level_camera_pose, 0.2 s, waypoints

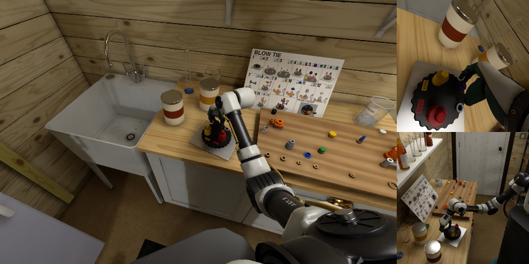R 83 577 574, 1 100 0, -58 1 81, 35, tips 15 22 125, 24 72 125, 6 72 126, -10 40 63, -21 38 56. Base. Head -21 48. Camera 1548, 0 75 67, 100 0 0
R521644393501600500442501581035t500500500i500500500m500500500r500500500l500500500 B500500500 E500500

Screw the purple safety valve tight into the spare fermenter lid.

R521644393501600499401501512026t500505500i500495500m500495500r500500503l500500503 E501500
